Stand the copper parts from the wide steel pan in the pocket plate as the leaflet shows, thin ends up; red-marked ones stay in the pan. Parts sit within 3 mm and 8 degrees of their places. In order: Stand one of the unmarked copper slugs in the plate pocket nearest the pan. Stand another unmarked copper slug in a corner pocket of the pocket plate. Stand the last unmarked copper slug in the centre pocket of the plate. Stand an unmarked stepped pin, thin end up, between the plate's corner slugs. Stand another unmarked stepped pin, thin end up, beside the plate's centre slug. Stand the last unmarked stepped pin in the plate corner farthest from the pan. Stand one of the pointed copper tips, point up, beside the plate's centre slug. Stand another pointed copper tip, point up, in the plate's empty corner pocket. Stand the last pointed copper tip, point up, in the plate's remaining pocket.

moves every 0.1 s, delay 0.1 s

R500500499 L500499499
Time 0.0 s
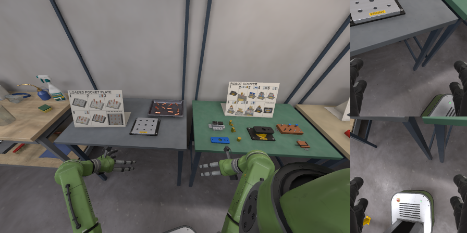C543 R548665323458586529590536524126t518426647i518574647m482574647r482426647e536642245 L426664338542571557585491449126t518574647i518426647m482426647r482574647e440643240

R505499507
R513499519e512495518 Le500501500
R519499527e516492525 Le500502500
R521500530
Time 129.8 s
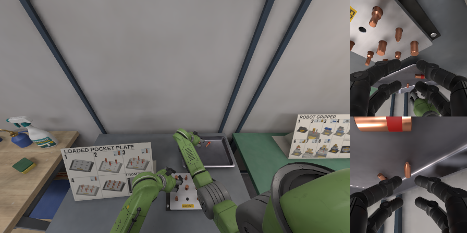C543 R540682383552572545434500576017t519483646i518517647m482517647r482483647e533633282 L498666313538582543426500567021t518518647i518481647m482482647r482518646e442633218

R504511502501499500500
R501510499t500505500i500495500m500495500r500505500
R500507498
Rt500505500i500495500m500495500r500505500
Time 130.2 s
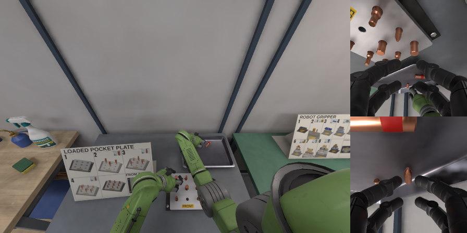C543 R543687385553572546434500575015t519484646i518516647m482516647r482484647e533634283 L498666313538582543426500567021t518518647i518481647m482482647r482518646e442633218

R500501499t500505500i500494500m500495500r500505500
Rt500505500i500494500m500495500r500505500
Rt500499500i500499500m500495500r500505500
R500500499i500500499m500495500r500505500
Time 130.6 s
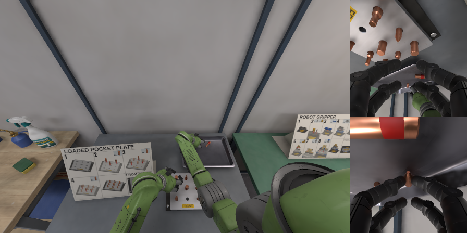C543 R543688385553571546434500575006t519490647i518511648m482510647r482491647e533634283 L498666313538582543426500567021t518518647i518481647m482482647r482518646e442633218

Rt500504499i500494498m500497499r500503499
Rt500509497i500489496m500493496r500507496
Rt500512496i500484494m500489494r500512494
R499500498t500511495i500484493m500488494r500512494
R498500495
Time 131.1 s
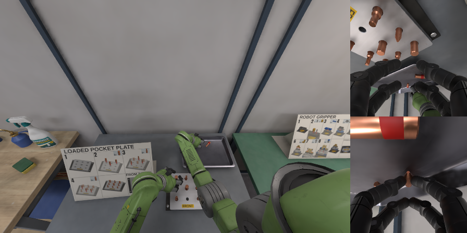C543 R543688385553571546434500575004t518490647i518510647m482506646r482494646e533634283 L498666313538582543426500567021t518518647i518481647m482482647r482518646e442633218

R497500489
R495500483m500489495
R494500481
R494500482
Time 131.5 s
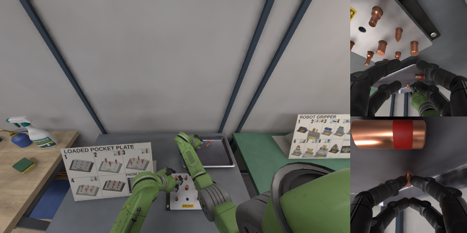C543 R541688381552571546434500575002t518491646i518510647m482506646r482495646e534635279 L498666313538582543426500567021t518518647i518481647m482482647r482518646e442633218

R495501486
R496503488t500504499i500491497m500493497r500507497
R498503491t500502499i500496498m500497498r500504498
R498503493t501500500i500499500m500499500r500501500
